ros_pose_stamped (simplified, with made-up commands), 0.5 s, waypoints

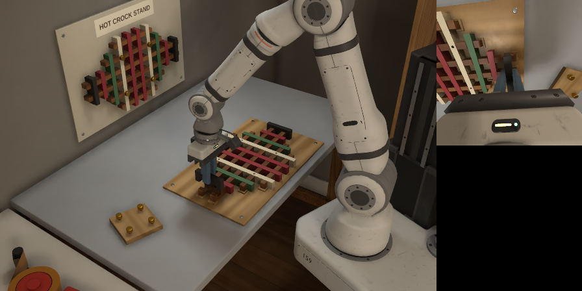R 249 -342 871, 0 -1 -100, 94 33 0, 13. Base. Camera 803 534 1671, -46 -69 -56, -83 56 -2
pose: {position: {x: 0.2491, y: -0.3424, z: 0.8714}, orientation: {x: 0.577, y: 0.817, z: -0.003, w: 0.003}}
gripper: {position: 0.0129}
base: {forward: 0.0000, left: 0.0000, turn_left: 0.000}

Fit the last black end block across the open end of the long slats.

pose: {position: {x: 0.2460, y: -0.3408, z: 0.8563}, orientation: {x: 0.577, y: 0.817, z: -0.003, w: 0.002}}
gripper: {position: 0.0000}
